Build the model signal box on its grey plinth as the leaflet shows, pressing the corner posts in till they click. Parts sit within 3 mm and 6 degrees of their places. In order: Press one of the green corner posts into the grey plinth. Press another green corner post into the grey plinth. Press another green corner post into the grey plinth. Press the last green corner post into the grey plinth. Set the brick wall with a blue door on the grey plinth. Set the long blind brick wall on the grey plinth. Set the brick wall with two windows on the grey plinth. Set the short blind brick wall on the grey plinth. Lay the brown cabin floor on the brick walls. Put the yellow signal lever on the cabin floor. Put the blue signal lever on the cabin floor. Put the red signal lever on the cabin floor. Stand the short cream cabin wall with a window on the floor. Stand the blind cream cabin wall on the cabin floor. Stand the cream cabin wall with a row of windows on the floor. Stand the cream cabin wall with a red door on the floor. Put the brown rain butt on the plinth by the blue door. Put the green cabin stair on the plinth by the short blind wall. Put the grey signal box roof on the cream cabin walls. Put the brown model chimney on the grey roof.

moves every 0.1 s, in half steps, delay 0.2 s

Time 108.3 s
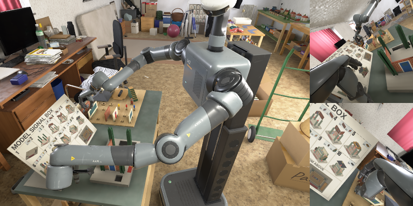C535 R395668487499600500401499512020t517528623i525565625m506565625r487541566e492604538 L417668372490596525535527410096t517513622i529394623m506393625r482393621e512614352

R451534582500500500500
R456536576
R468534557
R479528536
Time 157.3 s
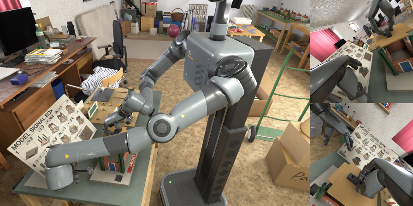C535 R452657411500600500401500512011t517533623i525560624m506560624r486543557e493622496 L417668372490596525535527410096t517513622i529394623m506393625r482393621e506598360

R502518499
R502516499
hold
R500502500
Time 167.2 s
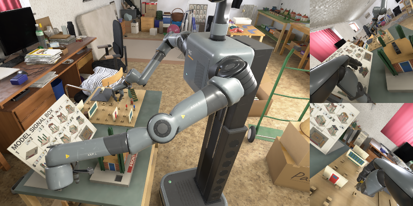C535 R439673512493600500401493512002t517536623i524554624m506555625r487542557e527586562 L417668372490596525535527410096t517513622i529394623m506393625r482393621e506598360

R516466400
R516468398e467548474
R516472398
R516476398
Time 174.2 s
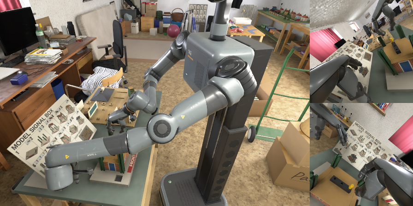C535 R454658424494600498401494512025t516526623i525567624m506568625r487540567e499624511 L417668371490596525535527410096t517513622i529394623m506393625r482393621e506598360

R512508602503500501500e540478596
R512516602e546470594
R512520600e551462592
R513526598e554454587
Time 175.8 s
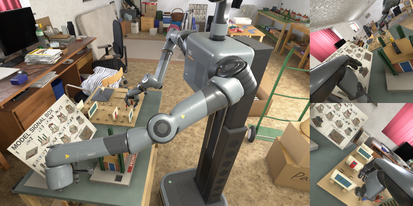C535 R464681511493600500401493512025t516526623i525567624m506568625r487540567e534579564 L417668372490596525535527410096t517513622i529394623m506393625r482393621e506598360

R507526547
R504514522
R502506506
hold
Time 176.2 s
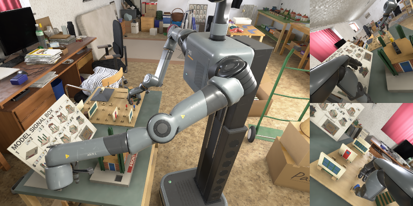C535 R466687521493600500401493512025t516526623i525567624m506568625r487540567e536577565 L417668372490596525535527410096t517513622i529394623m506393625r482393621e506598360

hold
R497512499
R497526499502500499500
R498530501
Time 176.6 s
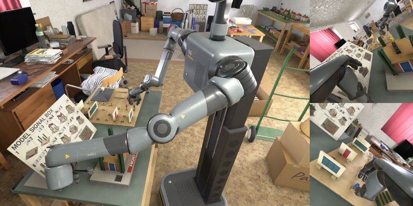C535 R466688521493600500401493512025t516526623i525567624m506568625r487540567e536579565 L417668372490596525535527410096t517513622i529394623m506393625r482393621e506598359

R500526500
R500514500
R500504500
hold
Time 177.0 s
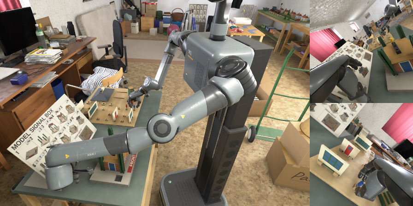C535 R465693522494600501401494512025t516526623i525567624m506568625r487540567e537585564 L417668372490596525535527410096t517513622i529394623m506393625r482393621e506598359

Rt500503500i500499500m500497500
Rt500505500i500497500m500495500
Rm500495500
Rt500504500i500497500m500495500
Rt500503500i500497500m500495500
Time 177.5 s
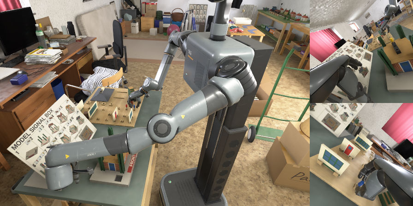C535 R465693521494600501401494512019t516529623i525566624m506564625r487540567e537585564 L417668372490596525535527410096t517513622i529394623m506393625r482393621e506598359

Rt500503500i500497500m500495500
Rt500504500i500497500m500495500
Ri500497500m500495500
Ri500497501m500497500
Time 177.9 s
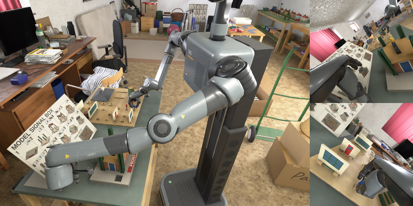C535 R465693521494600501401494512011t517533623i525562624m506558625r487540567e537585564 L417668372490596525535527410096t517513622i529394623m506393625r482393621e506598360

Rt500499500i500497500m500500499
Ri500495500
Ri499494500
hold
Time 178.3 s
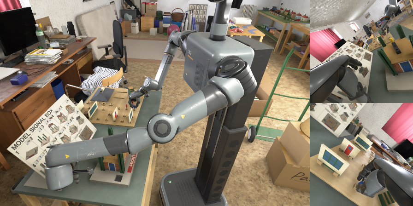C535 R465693521494600501401494512008t517533624i525558625m506557625r487540567e537585564 L417668372490596525535527410096t517513622i529394623m506393625r482393621e506598360

Rt500502500i500499500
Rt501508498i500498498m500497499r500500499
Rt501512497i500496498m500495498r500500497
Rt501509497i500497498
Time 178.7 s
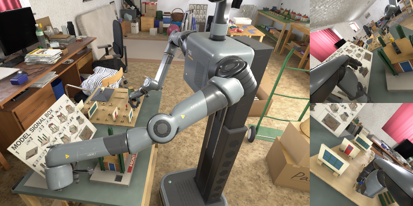C535 R465693522494600501401494512006t517533624i524554625m506557624r487540567e537585564 L417668372490596525535527410096t517513622i529394623m506393625r482393621e506598360

Rt501509497i500496498r500500497
Rm500494497r500500497
Rr500500497
Rt500509497i500496499r500500497
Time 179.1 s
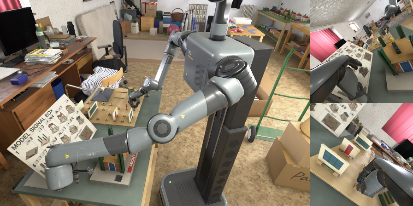C535 R465693522494600501401494512002t517536623i524554624m506556624r487540563e537585564 L417668372490596525535527410096t517513622i529394623m506393625r482393621e506598360

R500496500t500510497m500494497r500500497
R500476500i500495499m500493497
R501452497r500501498
R498434484t501511497
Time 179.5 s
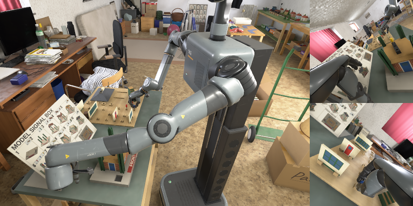C535 R465693522494600501401494512002t517536623i524553624m506556624r487540559e537583564 L417668372490596525535527410096t517513622i529394623m506393625r482393621e506598360

R497426463r500501499
R492430439t501513496i500495498m500492497r500501499
R490438422m500492496r500501499e477492496
R491446414t501514495i500494498m500491496r500501499
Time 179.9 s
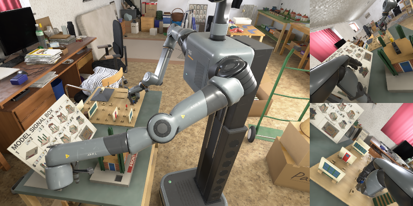C535 R465678516494600501401493512002t517536623i524553624m506556624r487541558e533572565 L417668372490596525535527410096t517513622i529394623m506393625r482393621e506598360

R492454409
R491460405
R490464404
R490468404e465590468
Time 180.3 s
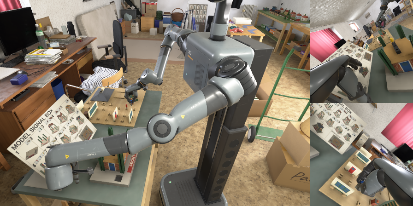C535 R463667497494600501401493512001t517537623i524552624m506556624r486542556e529582563 L417668372490596525535527410096t517513622i529394623m506393625r482393621e506598359

R489470402e454590455
R488472400e447590443
R488476400e445584431
R488478400e441574422
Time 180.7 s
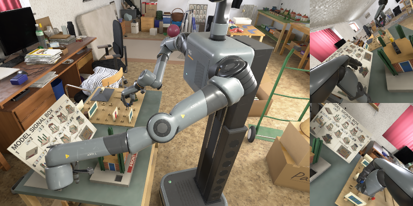C535 R461660475493600501401493512001t517537623i524552624m506556624r486542556e519602553 L417668372490596525535527410096t517513622i529394623m506393625r482393621e506599359

R490480397498500501500e442564413
R490484397e444554408
R490488397e447544404
R490492397e452534400
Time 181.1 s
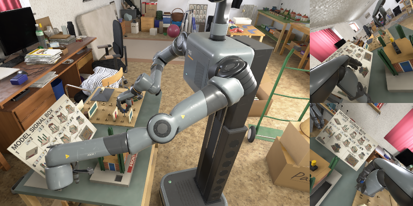C535 R458655453493600501401493512001t517537623i524552624m506556624r486542556e507616534 L417668372490596525535527410096t517513622i529394623m506393625r482393621e506598360

R490496397m500490495e457524401
R490504399e464516402
R491512401e473512405
R491528407e483508413
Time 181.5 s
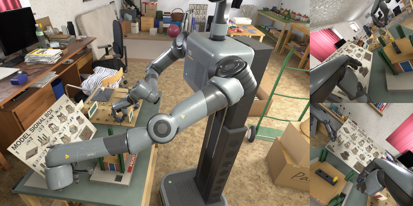C535 R456654430493600501401493512001t517537623i524552624m506556624r486542556e497622512 L417668372490596525535527410096t517513622i529394623m506393625r482393621e506599359

R492542420
R494546449
R498540477
R498524494
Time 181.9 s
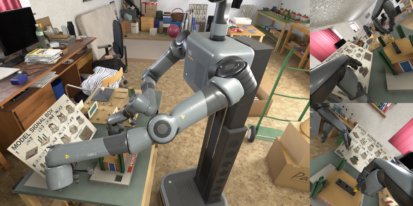C535 R454661411493600502401493512001t517537623i524552624m506556624r486542556e495624496 L417668371490596525535527410096t517513622i529394623m506393625r482393621e506599359

hold
R501502502
hold
hold
